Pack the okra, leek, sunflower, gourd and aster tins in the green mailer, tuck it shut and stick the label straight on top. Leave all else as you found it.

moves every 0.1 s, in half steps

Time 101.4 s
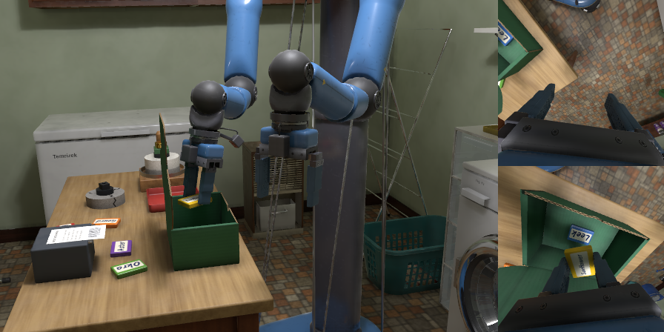C515 R468595522484598486568500426045e493546608 L516578472496600493584499445094e562541539

hold
hold
R500524500
R500550500
R500568500
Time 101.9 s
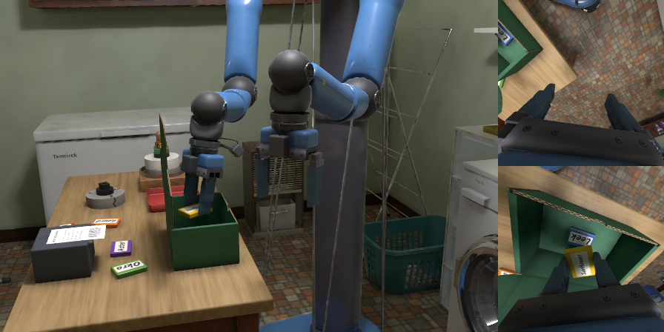C515 R468603522484598486568500426045e493546608 L516578472496600493584499445094e562541539

R500574500
R500564500
R500548500
R500534500
R501522502500500500515
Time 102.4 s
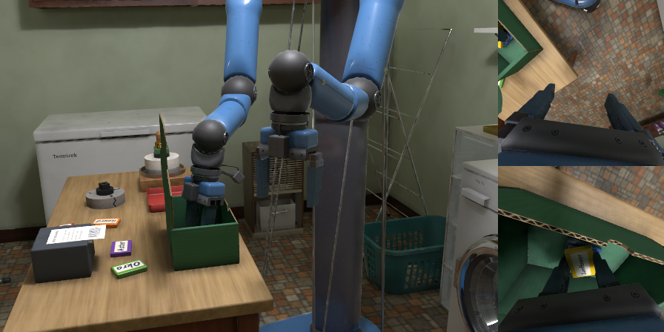C515 R468617522484598486568500426045e493546607 L516578472496600493584499445094e562541539

R501512502
hold
hold
hold
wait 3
R500470500
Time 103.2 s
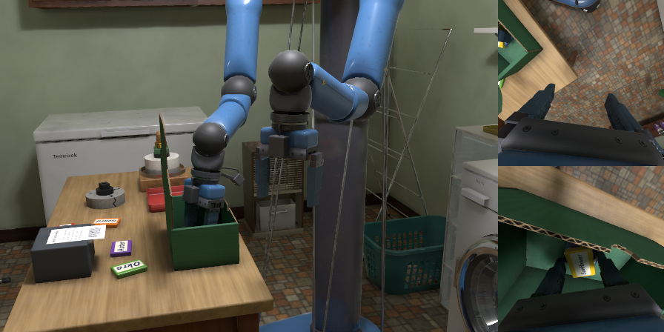C515 R468618522485598486568500426060e493546607 L516578472496600493584499445094e562541539

R500436500
R501406502498498501500
R505392511496494502500
R517406541489480505500
R529428573481466510500
